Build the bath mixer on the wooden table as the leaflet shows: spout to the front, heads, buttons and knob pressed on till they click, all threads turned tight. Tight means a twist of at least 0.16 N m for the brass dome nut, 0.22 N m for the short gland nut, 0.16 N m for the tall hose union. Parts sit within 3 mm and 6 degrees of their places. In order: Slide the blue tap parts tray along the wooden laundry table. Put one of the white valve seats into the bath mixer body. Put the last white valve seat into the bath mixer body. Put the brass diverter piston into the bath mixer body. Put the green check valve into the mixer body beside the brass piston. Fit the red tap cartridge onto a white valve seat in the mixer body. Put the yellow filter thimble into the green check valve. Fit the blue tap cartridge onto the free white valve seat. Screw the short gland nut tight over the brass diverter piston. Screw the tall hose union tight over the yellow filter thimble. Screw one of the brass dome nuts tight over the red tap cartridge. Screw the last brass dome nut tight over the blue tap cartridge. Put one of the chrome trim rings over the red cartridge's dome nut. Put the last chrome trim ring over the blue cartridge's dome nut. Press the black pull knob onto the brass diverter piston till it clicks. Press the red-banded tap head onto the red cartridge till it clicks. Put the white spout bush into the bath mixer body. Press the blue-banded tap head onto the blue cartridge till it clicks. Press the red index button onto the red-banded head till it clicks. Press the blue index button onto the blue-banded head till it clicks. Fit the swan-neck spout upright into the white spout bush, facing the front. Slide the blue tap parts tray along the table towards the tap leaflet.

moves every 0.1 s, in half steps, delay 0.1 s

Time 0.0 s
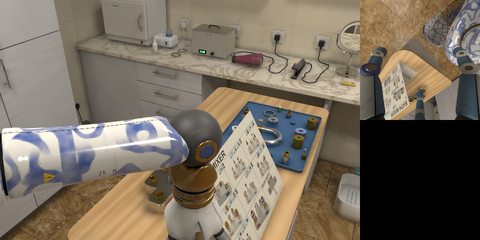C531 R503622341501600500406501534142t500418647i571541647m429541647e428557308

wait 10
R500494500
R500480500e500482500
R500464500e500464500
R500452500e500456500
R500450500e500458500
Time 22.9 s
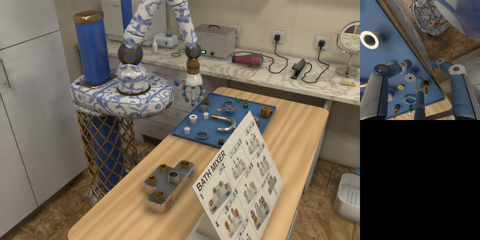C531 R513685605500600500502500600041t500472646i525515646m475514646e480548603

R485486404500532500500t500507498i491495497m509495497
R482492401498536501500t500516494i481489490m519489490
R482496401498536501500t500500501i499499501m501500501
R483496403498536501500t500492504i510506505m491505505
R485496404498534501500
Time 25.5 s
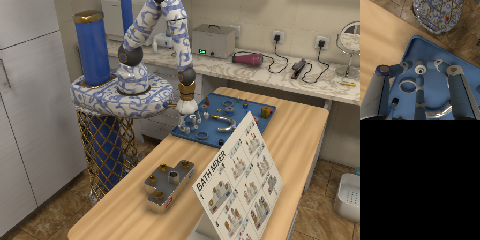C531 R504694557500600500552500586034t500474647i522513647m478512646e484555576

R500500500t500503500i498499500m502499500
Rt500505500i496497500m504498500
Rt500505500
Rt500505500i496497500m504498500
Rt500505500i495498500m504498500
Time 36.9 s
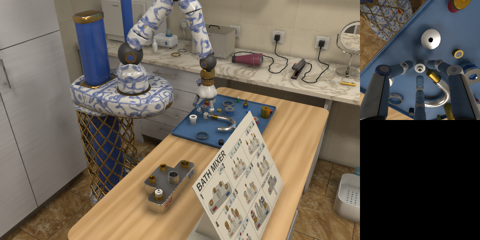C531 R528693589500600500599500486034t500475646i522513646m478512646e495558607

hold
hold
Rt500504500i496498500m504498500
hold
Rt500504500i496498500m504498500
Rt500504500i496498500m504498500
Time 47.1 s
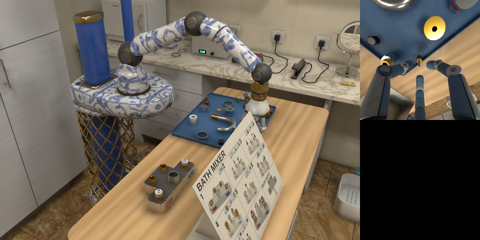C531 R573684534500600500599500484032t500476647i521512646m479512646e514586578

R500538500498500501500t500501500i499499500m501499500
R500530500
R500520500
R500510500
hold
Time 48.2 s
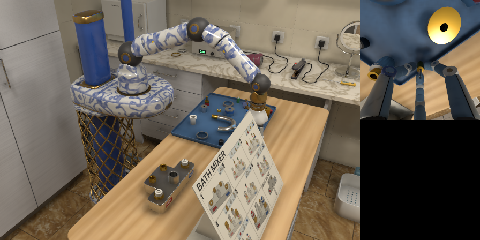C531 R573693533500600500599500484018t500483647i516509647m485509647e516591577

Rt500505500i496498500m504498500
Rt500501500i499500500m505497500
Rm505497500
Rt500505498i495496498m504498498
Rt500510496i490493495m507496495
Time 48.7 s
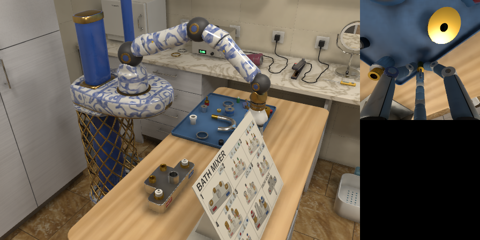C531 R573693533500600500599500484013t500485647i514509647m489506648e516591577

Rt500510495i488493494m508495494
R500490500e501496507
R500472500t500508496i489492494e496486508
R496446498e488470507
R488422492e479456506
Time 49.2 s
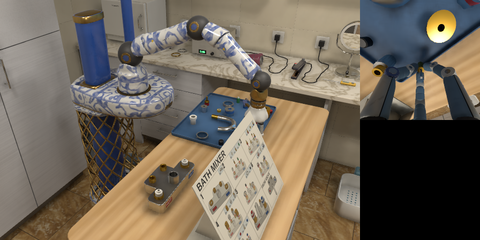C531 R573689533500600500599500484011t500488646i513509647m489506646e516590578

R469416481e470446501
R443426464e461442493
R420450449t500510495i488491492m510494494e457448485
R410476442t500511495i486490492m512494493e458458477
R407492439t500510495i488490492m510495494e462468472
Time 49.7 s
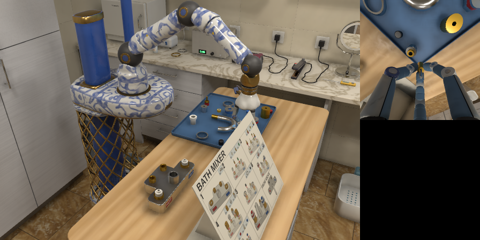C531 R559672524500600499599500484010t500487647i513508647m490506646e507576577

R406500437t500511495i487490492m512494493e465474469
R404502439e466480468
R404502439500498500500t500508497i490492495m508496496e465484466
R404502439t500508496e464488465
R406502437i490491494e466492464
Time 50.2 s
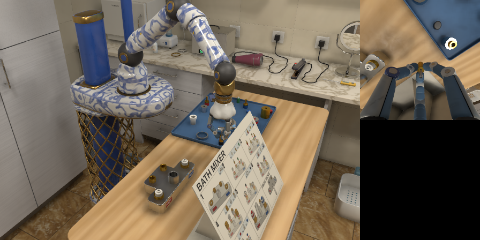C531 R533672508500600500599500485010t500487647i513508647m490506646e497569569

R404502439e467494462
R404502439
R404502439
R406502437
R407502439
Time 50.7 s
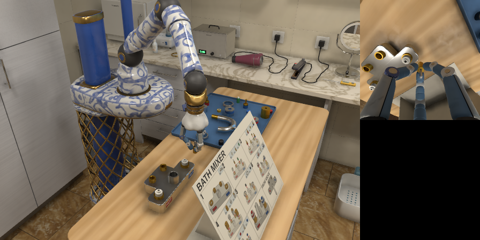C531 R507673491500600500599500485011t500487647i513508647m490506646e487567558

R405504440500500500500
R404504439
R406504437
R415508445
R427512454e475524463
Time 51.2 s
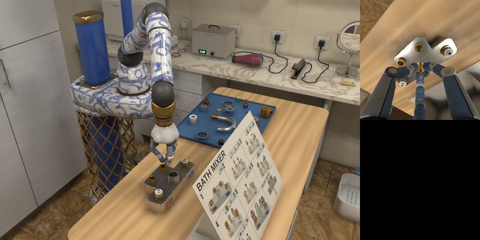C531 R482674475500600501599500485011t500487647i513508647m490506646e476570546

R447516466
R471516480
R485512491
hold
hold
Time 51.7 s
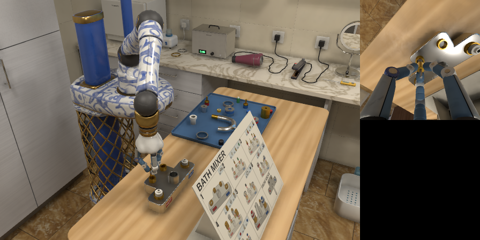C531 R472678468500600500599500485011t500487647i513508647m490506646e472575539

R500500500
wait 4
R502500499503500500500t501508496i489491493m507496496
R500504497508500501500
R497508497511500501500
R499510498
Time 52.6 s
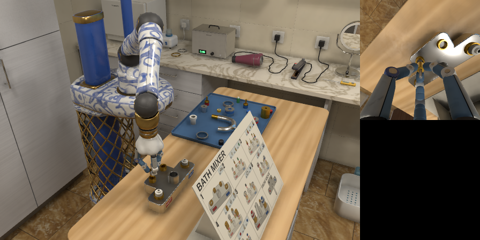C531 R472679468499600504599501485010t500487647i513508647m490506646e472577538

R501510502
R501510502
R500510500
R500510500
R500510500
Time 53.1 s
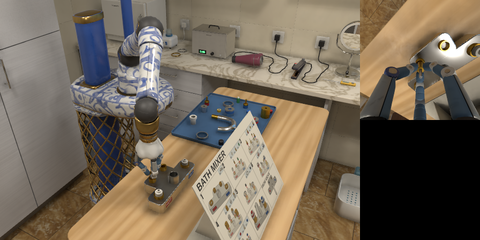C531 R472682468499600506599502485010t500487647i513508647m489506646e472580536

R500510500
R500510500
R500510500
R500508500t501509496m506497497
hold
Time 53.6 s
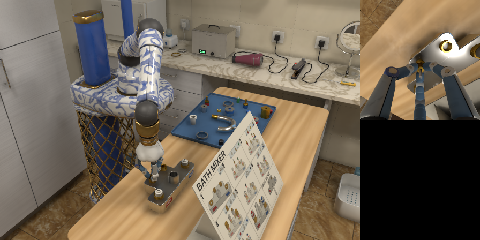C531 R472684468499600505599502485010t500487647i513508647m490506646e472581535

Rt501510495i488490492m507496496
Rt501511495i486489491m509496496
Rt501512494i485488490m510495495
R500500500t501512494i486489491
Rt501512494
Rt501512494
hold
R500500500
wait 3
Rt501508496i490492494m507496497
Rt500502499i497498498m502499499
Rt500499500i501500500m499500500
Rt500499500i501501500m499501500
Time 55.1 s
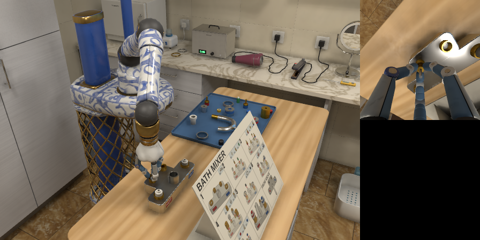C531 R472684468499600506599502485011t500487647i514508647m490506646e472581535

Rt500498500i501501500m498501500
Rt500498500i502501500m498501500
Rt500494500i505502500m495503500
Rm494503500
Ri502501500
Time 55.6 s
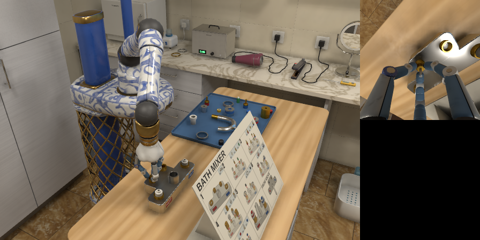C531 R472684468499600506599502485018t500482647i517510647m487508646e472581535

Rm497502501
R500496500
R500482500
R501466504
R507442515
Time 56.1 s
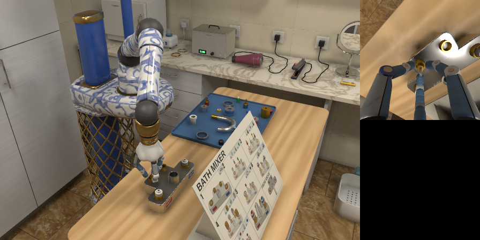C531 R472683468499600506599502485026t500479647i519511647m482511647e472580536

R517428530
R534440555
R547462578500500500500
R554484590
R557498593
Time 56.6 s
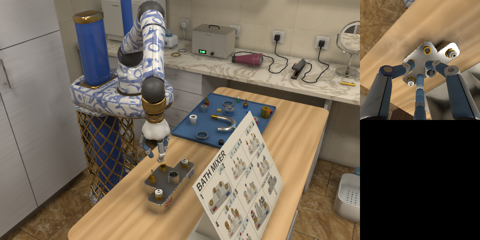C531 R479669479500600505599501485026t500479647i519511647m482511647e473567548

R557506593
R557508593500500500500e522472559
R557510593
R557510593
R557510593501500502500
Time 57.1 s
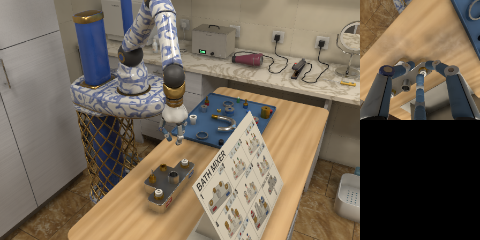C531 R494670504500600503599501485026t500479647i519511647m482511647e478558564

R557508593
R556508591500500500500
R556510591
R555510594
R557508593500500500500
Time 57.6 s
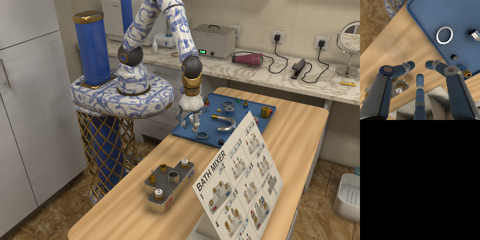C531 R509673529500600503599501485026t500479647i519511647m482511647e481553578

R556508591
R556510591e519500546
R556510591
R557510593500500500500
R557510593
